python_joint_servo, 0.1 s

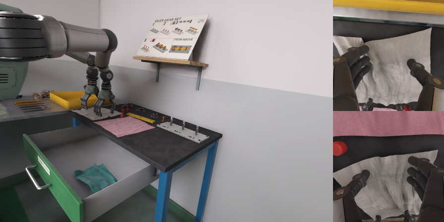R joints 101 -6 -123 61 -64 26 -8, 608 24 824, -1 0 -100, -98 21 1, 75, tips 0 -48 145, 23 46 146, 0 46 146, -23 46 147. L joints 102 18 -126 68 -65 23 -52, 645 197 825, -2 1 -100, 98 -21 -2, 75, tips 0 47 145, 23 -45 147, 0 -46 147, -23 -45 147. Torso joints 665. Base. Camera -159 -790 1153, 87 43 -25, 47 -88 11
right.servo_j([1.759, -0.102, -2.151, 1.066, -1.117, 0.453, -0.145])
right.gripper.move(0.075)
right.move_thumb(0.000, -0.048, 0.145)
right.move_index(0.023, 0.046, 0.146)
right.move_middle(0.000, 0.046, 0.146)
right.move_ring(-0.023, 0.046, 0.147)
left.servo_j([1.789, 0.322, -2.201, 1.186, -1.133, 0.401, -0.902])
left.gripper.move(0.075)
left.move_thumb(0.000, 0.047, 0.145)
left.move_index(0.023, -0.045, 0.147)
left.move_middle(0.000, -0.046, 0.147)
left.move_ring(-0.023, -0.045, 0.147)
torso.move(0.665)
base.move(0.000, 0.000, 0.000)

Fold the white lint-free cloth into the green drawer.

right.servo_j([1.761, -0.101, -2.149, 1.070, -1.119, 0.453, -0.144])
right.move_index(0.023, 0.045, 0.147)
right.move_middle(0.000, 0.045, 0.146)
left.servo_j([1.792, 0.323, -2.201, 1.185, -1.135, 0.404, -0.904])
left.move_thumb(0.000, 0.048, 0.144)
left.move_ring(-0.023, -0.046, 0.147)
